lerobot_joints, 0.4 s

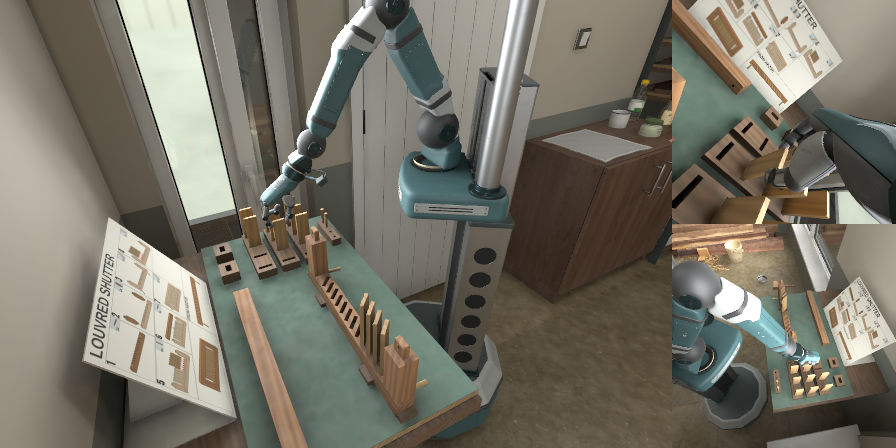R joints -27 22 130 -10 -11, 481 223 136, 8 -9 -99, 81 58 1, 19, tips 15 23 124, 15 70 125, 6 43 73. Torso joints 653. Base. Camera 146 1014 649, 18 -83 -53, -98 -18 -5
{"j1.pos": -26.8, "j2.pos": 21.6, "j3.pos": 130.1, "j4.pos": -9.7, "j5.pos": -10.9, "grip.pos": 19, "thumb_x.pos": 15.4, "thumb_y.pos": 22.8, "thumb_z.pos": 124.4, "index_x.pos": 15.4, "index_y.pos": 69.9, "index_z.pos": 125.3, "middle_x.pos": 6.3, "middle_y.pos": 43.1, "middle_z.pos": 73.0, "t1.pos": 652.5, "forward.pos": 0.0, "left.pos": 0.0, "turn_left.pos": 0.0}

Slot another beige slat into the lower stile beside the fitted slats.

{"j1.pos": -26.7, "j2.pos": 18.5, "j3.pos": 129.9, "j4.pos": -6.5, "j5.pos": -11.0, "grip.pos": 4, "thumb_x.pos": 15.5, "thumb_y.pos": 33.0, "thumb_z.pos": 122.6, "index_x.pos": 16.2, "index_y.pos": 60.2, "index_z.pos": 123.5, "middle_x.pos": 6.3, "middle_y.pos": 43.2, "middle_z.pos": 67.9, "t1.pos": 652.6, "forward.pos": 0.1, "left.pos": 0.0, "turn_left.pos": 0.0}
